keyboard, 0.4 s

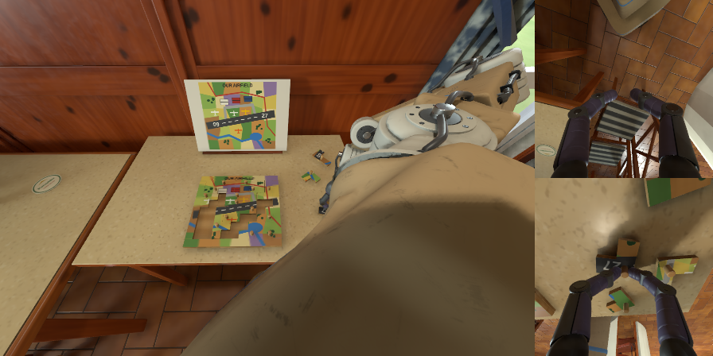R 233 585 311, -1 99 -14, 99 0 -13, 8, tips 0 -11 145, 0 13 146. L -439 465 -200, 0 100 0, 37 0 -93, 18, tips 0 17 146, 0 -17 146. Base. Head -51 52. Camera 612, 0 79 62, 100 0 0

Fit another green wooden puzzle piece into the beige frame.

R> a1 r24 w1 x8 thumb 0 3 -1 index 0 -4 -3
